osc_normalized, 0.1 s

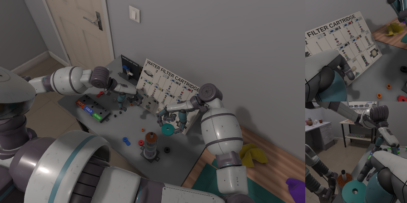R 425 -371 258, -55 8 -83, 17 99 -1, 35, tips 23 20 143, 23 96 144, 9 55 79. L 532 -137 173, -24 -23 -94, -71 71 0, 38, tips 23 -18 143, 23 -98 144, 9 -55 93. Base. Camera -24 -402 1063, 57 15 -81, 31 -95 4

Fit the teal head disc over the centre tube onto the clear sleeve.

[-0.077, 0.096, 0.053, -0.003, -0.015, 0.067, 0.65, 0.000, 0.000, 0.000, 0.000, 0.000, 0.000, 0.000, 0.000, 0.000, 0.000, 0.000, 0.000, 0.000, 0.000, 0.000, 0.36, 0.000, 0.000, 0.000, 0.000, 0.000, 0.000, 0.000, 0.000, 0.000, 0.000, 0.000, 0.000]
